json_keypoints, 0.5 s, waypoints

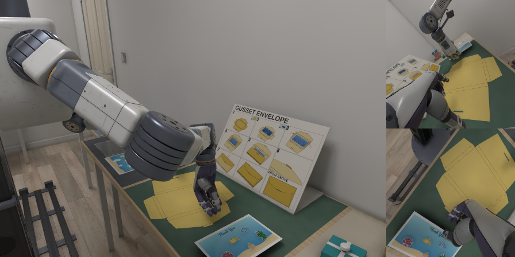R 410 -396 66, -2 -74 -67, 2 67 -74, 23, tips 15 28 124, 21 66 126, 4 66 125, -12 67 122, -28 69 109. L 438 -82 78, 6 -27 -96, -21 94 -28, 72, tips 15 12 123, 15 -106 124, 6 -44 74, -10 -40 66, -21 -39 60. Base. Camera -2 -882 547, 54 77 -34, 81 -58 -2
{"right": {"points": [412.9, -307.2, 145.8, 409.6, -410.9, 81.7, 410.6, -381.9, 49.4], "thumb": [14.9, 27.5, 124.4], "index": [21.0, 65.9, 125.7], "middle": [4.1, 66.1, 125.5], "ring": [-12.4, 66.9, 121.8], "little": [-27.6, 69.0, 109.2]}, "left": {"points": [431.1, -50.0, 193.4, 428.8, -39.4, 65.4, 447.7, -125.5, 90.8], "thumb": [14.7, 12.2, 122.9], "index": [15.2, -105.5, 123.7], "middle": [6.0, -43.6, 74.2], "ring": [-9.6, -40.0, 66.4], "little": [-21.3, -38.9, 59.7]}, "base": [0.0, 0.0, 0.000]}

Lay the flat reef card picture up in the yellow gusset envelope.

{"right": {"points": [411.6, -327.5, 116.5, 408.4, -431.2, 52.4, 409.3, -402.2, 20.1], "thumb": [14.6, 26.7, 124.6], "index": [21.0, 65.0, 125.2], "ring": [-12.5, 66.4, 121.8], "little": [-27.7, 68.5, 109.2]}, "left": {"points": [431.1, -50.0, 193.4, 432.1, -54.1, 69.7, 444.5, -110.8, 86.5], "thumb": [15.6, -8.6, 117.0], "index": [15.2, -83.2, 115.0], "middle": [6.0, -43.5, 74.1], "ring": [-9.7, -40.1, 66.2], "little": [-21.2, -39.3, 60.4]}}
